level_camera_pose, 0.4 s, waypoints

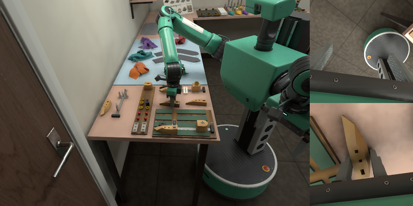R 59 654 802, 0 100 0, 29 0 96, 33. L 324 433 345, 0 100 0, -37 0 93, 110. Base. Camera 1492, -4 63 78, 100 7 0
R515664450500600500529500596033 L581608336500600500463500593110 B500500500

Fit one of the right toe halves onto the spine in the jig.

R515664451500600500529500596022
